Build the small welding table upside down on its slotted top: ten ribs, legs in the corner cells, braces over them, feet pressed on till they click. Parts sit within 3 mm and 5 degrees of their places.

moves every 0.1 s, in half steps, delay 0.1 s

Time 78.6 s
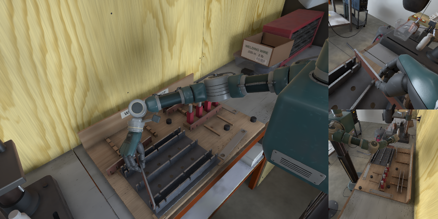C538 R467658368524594475444493418000t521538624i523558626m505549622r491541557l479538555e547605415

hold
hold
hold
R504498499r499499505
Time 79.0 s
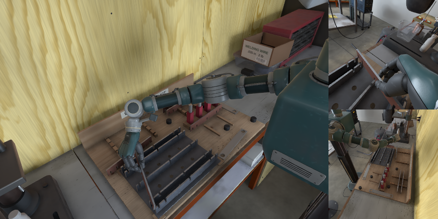C538 R467658368527593476447493416000t521539624i523559626m505549622r491541557l479538555e545604413

Ri499491497
Ri499492497r499499505
Rr500500505
Rr500500506
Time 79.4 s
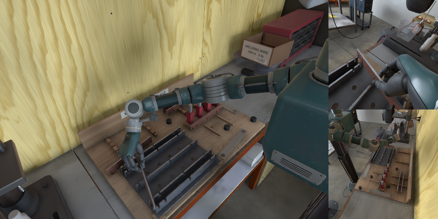C538 R467658368527593476447494416000t521539624i523560626m505549622r490540562l479538555e545604413

Ri499490497r500500506
Rt497522490r500501506
Ri499492498r500501506
R503496498500498500500
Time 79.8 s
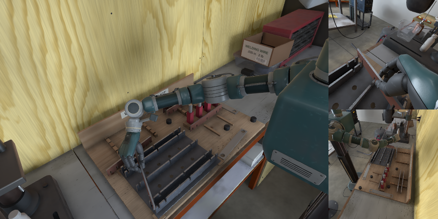C538 R468658368527593476447494416000t521540624i523560626m505549622r490540569l479538555e545604413

hold
hold
R503496501
hold
hold
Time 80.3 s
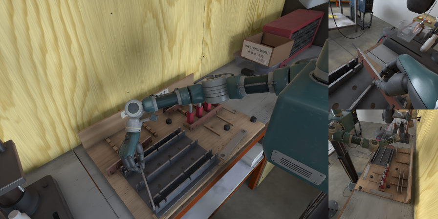C538 R468658368527593476447493415000t522541624i522561627m505550622r490541573l479538555e545604413

hold
R504496499
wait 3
Rr500498502
Rr500499503
Rr500499503
Ri500492498r500500504
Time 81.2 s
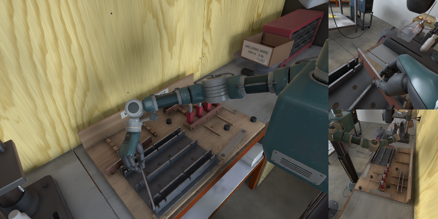C538 R468658368527593476447493415000t522541624i522561627m505550622r490539576l479538555e545604413

Rr500499503
Rr500499503
Rr500499503
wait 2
Rr500499503
hold
Rr500500503
Rr500500503
Ri500493498r500500503
Rr500500503
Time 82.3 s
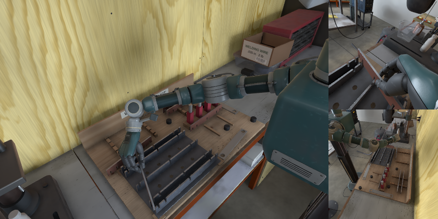C538 R468658368527593476447493415000t522541623i523562627m505550622r490537586l480538555e545604413

Rr500500503
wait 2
Rr500500503
hold
Rr500500503
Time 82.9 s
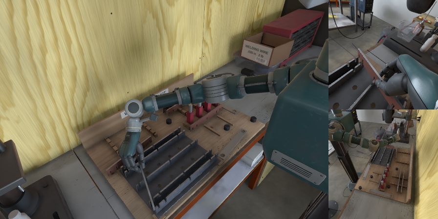C538 R468658368527593476447493415000t522542623i523562627m505550622r490537593l480538555e545604413

Rr500500503
Rr500500503
Rr500500503
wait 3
Rr500501503
Ri500494499
Rr500501503
Ri500493498r500501503
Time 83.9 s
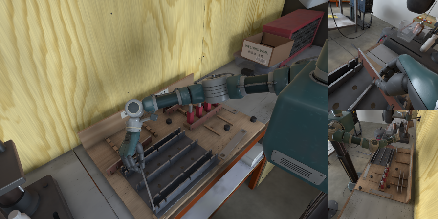C538 R468658368527593476447493415000t522542623i523563627m505550622r490538599l480538555e545604413

Rt496519491r500501503
Ri500492498r500501503
hold
hold
hold
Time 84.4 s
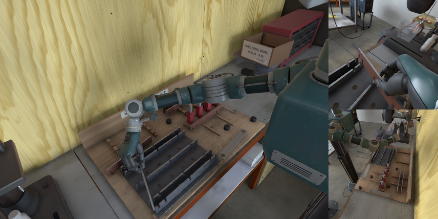C538 R468658368527593476447494415000t522542623i523563627m505550622r490539604l480538555e545604413

Rr500501503
hold
Rr499501503
Rr499501503
Rr499501503
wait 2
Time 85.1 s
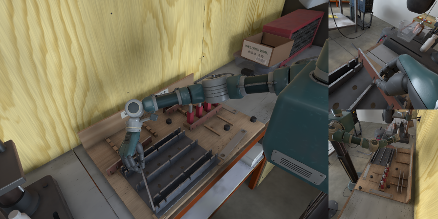C538 R468658368527593476447494415000t522542623i523563627m505550622r489541610l480538555e545604413

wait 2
R503496501496492498500e485486484
R501496502492484498500
R498496501490478499500
R498498501490474499500
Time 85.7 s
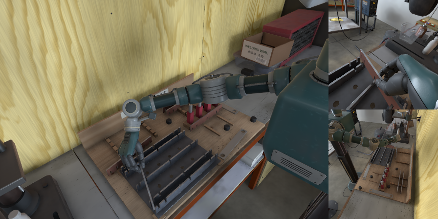C538 R467658369529592474453490412000t523542623i523564627m505549622r489541610l480538555e543603410

R504498499490476499500
R508494497494486499500e471472445
R511494498499494498500e489482481
R509494503e498490494
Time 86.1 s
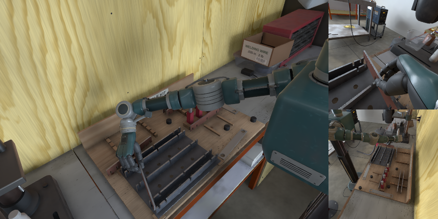C538 R467658368533591473465486408000t524543623i522564627m505548621r489541610l480538555e535598396

Ri500494499e500498493
hold
Rt493518492
Rt493517492m500496498
